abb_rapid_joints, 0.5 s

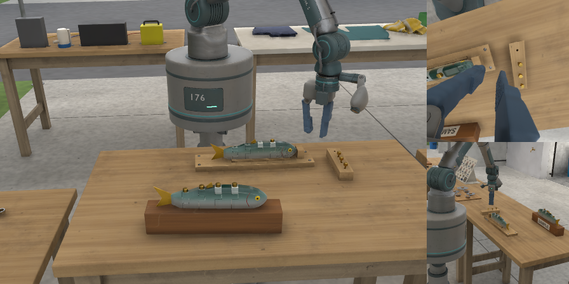R joints -45 47 98 -3 35 66, 444 400 111, 1 -2 -100, 34 94 -2, 26. Torso joints 314. Base. Camera 1603 261 631, -89 -14 -44, -14 99 -2
MoveAbsJ [-44.7,47.5,97.6,-2.6,35.1,66.5], vmax, fine, tool0;
g_MoveTo 26.2;
Set_torso [314.0];
Set_base [0.0,0.0,0.0];

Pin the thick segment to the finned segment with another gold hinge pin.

MoveAbsJ [-48.7,55.3,87.0,0.2,37.6,40.4], vmax, fine, tool0;
Set_base [0.0,0.1,0.0];
